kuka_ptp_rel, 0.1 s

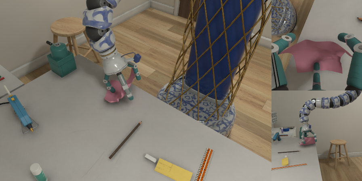R joints 31 7 -25 16 -26 -35 -4, 671 -46 38, -16 35 -92, 98 -5 -19, 108, tips 0 -63 147, 54 31 146, -54 30 147. Torso joints 734. Camera 1129 370 618, -56 -46 -69, -64 77 1

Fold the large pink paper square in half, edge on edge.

PTP_REL {A1 -0.05, A2 0.00, A3 0.02, A4 0.06, A5 0.02, A6 -0.06, A7 -0.08}
GRIP(112.9)
